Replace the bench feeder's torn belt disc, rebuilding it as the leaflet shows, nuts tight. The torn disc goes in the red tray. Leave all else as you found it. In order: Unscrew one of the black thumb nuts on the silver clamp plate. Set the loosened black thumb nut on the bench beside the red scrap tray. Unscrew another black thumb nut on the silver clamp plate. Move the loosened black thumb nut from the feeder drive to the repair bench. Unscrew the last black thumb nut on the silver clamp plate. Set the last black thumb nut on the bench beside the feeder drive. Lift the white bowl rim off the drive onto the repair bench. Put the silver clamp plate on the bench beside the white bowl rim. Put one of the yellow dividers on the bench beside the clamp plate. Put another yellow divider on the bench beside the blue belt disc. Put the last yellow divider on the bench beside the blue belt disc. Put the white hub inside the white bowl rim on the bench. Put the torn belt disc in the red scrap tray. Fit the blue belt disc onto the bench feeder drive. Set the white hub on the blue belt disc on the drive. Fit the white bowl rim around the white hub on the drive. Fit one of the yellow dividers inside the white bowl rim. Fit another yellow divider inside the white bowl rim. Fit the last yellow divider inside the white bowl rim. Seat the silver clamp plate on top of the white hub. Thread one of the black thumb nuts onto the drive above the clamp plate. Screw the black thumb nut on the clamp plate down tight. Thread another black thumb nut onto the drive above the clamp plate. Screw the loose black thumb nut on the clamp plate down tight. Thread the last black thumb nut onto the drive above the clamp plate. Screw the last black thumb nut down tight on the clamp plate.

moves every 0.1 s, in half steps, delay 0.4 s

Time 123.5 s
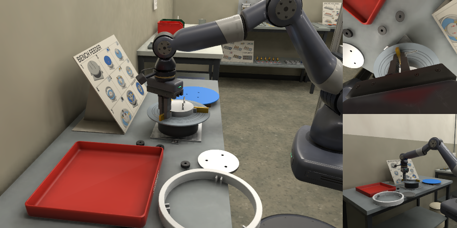C525 R498606456500600501420500560007e579519457

R502472502
R504458500
R508448490500496500500
R517448477500492500500
R533466450500486500500
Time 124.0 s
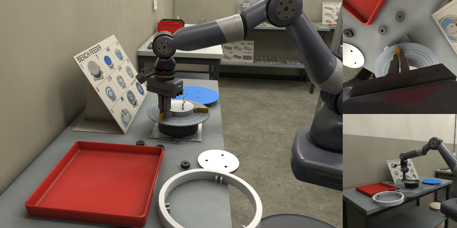C525 R498605456500600501420500560007e579519457

R544488426500480500500
R550520416500478500500
R548548420498478500500
R539576438498482500500
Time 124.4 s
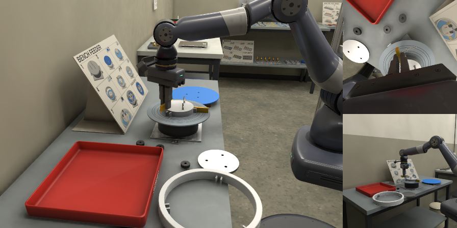C525 R499597455500600501419500558007e582516456

R526592459498488500500
R515590479498492500500
R506574492
R502556500500498500500
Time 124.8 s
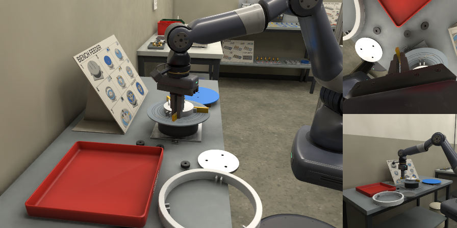C525 R507597439500600501411500546007e588511449

R502538502
R502522502
R502514502
hold
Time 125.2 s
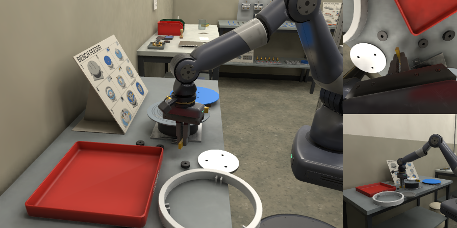C525 R512616431500600500407500538007e584515446

hold
R502502502500500502514
R502502502500500502513
hold
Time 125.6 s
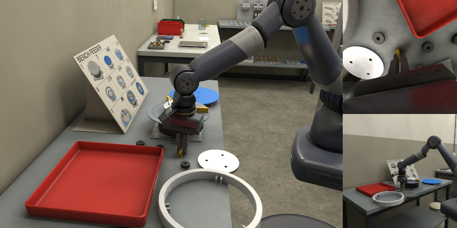C525 R512624431501600500407500537007e581518445

R502498500
R502496500
R502490500
R502484500
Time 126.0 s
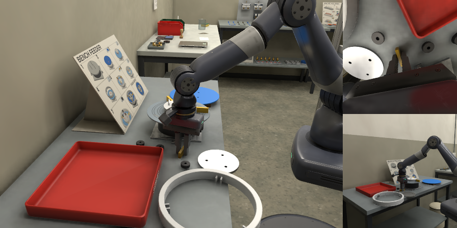C525 R512624431500600500407500537017e582518445

R502476502
R502466502500502500500
R502448502500514500500
R504432506500528500500
